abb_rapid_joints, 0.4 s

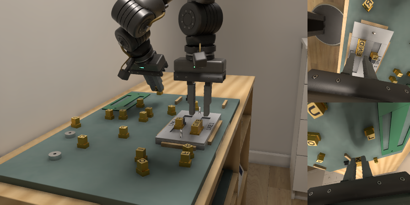R joints 99 -20 -144 55 -83 32 -111, 576 -139 77, -6 -56 -83, 99 -11 0, 15. L joints 113 -2 -125 123 -48 2 -58, 378 49 79, 0 -1 -100, 100 7 0, 23. Torso joints 740. Base. Camera 165 732 307, 42 -86 -28, -90 -43 -3
T_ROB_R: MoveAbsJ [99.2,-19.5,-144.5,55.2,-82.9,31.6,-110.8], vmax, fine, tool0;
T_ROB_R: g_MoveTo 15.1;
T_ROB_L: MoveAbsJ [113.4,-1.6,-125.0,123.0,-47.8,2.0,-57.8], vmax, fine, tool0;
T_ROB_L: g_MoveTo 23.1;
Set_torso [739.9];
Set_base [0.0,0.0,0.0];

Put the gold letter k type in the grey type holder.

T_ROB_R: MoveAbsJ [103.6,-2.2,-129.9,74.0,-72.3,21.3,-102.3], vmax, fine, tool0;
T_ROB_R: g_MoveTo 0.1;
T_ROB_L: MoveAbsJ [114.0,0.5,-125.7,123.9,-47.8,2.0,-43.3], vmax, fine, tool0;
